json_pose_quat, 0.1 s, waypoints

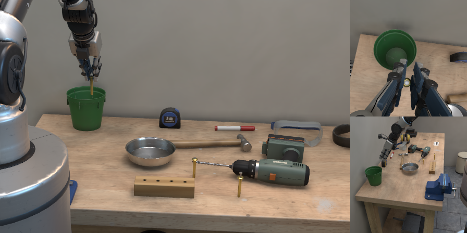R 587 438 1100, 40 32 -86, 62 -79 0, 15. Camera -435 -976 1666, 65 66 -38, 72 -69 4
{"arm": {"position": [0.587, 0.438, 1.100], "rotation": [0.087, -0.912, -0.315, -0.249], "gripper": 0.015}}

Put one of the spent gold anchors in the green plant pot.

{"arm": {"position": [0.601, 0.467, 1.098], "rotation": [0.089, -0.906, -0.325, -0.256], "gripper": 0.000}}
